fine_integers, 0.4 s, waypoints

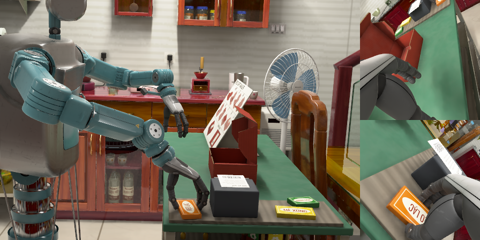R 537 -354 27, 2 -8 -100, 98 21 0, 48, tips 16 26 123, 21 88 126, 4 88 125. L 473 212 108, 1 0 -100, -63 78 0, 90, tips 15 6 124, 21 -100 125, 4 -99 125. Base. Camera 565 -1669 510, -4 98 -19, 100 4 4
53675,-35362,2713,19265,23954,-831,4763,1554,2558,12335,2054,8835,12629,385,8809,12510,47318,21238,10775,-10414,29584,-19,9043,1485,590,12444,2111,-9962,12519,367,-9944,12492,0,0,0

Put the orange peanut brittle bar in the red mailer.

53372,-35111,6118,19267,23952,-830,3302,1556,3221,12218,2054,8435,12629,385,8307,12509,47323,21239,10769,-10415,29585,-13,9055,1491,601,12443,2105,-9958,12521,369,-9963,12492,-2,-11,0
